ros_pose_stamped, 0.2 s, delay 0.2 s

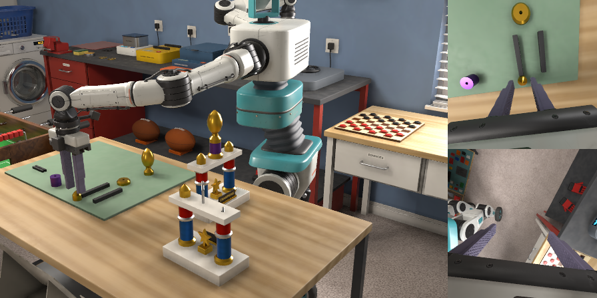R 138 -507 1093, 0 0 -100, 0 -100 0, 128. L 406 639 910, 0 0 -100, -96 27 0, 41. Base. Camera -508 1646 1506, 38 -85 -35, -92 -40 -1
right_pose: {position: {x: 0.1383, y: -0.5067, z: 1.0934}, orientation: {x: -1.000, y: 0.000, z: 0.000, w: 0.000}}
right_gripper: {position: 0.1280}
left_pose: {position: {x: 0.4056, y: 0.6394, z: 0.9098}, orientation: {x: 0.604, y: -0.797, z: -0.001, w: 0.002}}
left_gripper: {position: 0.0407}
base: {forward: 0.0000, left: 0.0000, turn_left: 0.000}

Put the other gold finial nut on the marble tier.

right_pose: {position: {x: 0.1385, y: -0.5063, z: 1.0929}, orientation: {x: -1.000, y: 0.000, z: 0.000, w: 0.000}}
left_pose: {position: {x: 0.4056, y: 0.6394, z: 0.8844}, orientation: {x: 0.604, y: -0.797, z: -0.001, w: 0.002}}
